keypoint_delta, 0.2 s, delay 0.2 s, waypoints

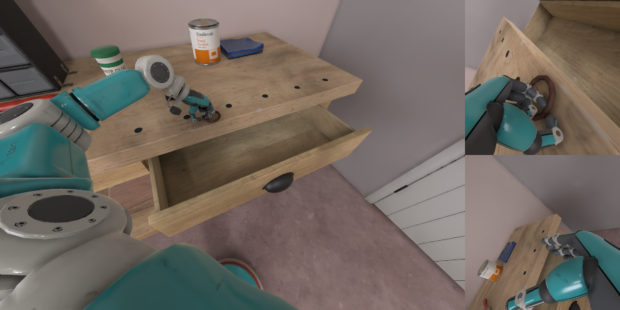R 290 45 91, -66 -7 75, 70 31 64, 63, tips 10 -8 81, 14 69 82, 3 70 83, -8 70 80, -19 69 68. L -80 284 352, 1 100 1, -91 1 -41, 5, tips 11 -18 72, 12 -38 72, 4 -28 49, -7 -27 44, -14 -26 39. Camera 1247, 0 79 62, 100 0 0

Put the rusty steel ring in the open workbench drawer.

R499500500501500500501500500 L498502499507499505498499501t500502501i500504501m500500500r500500500l500500500
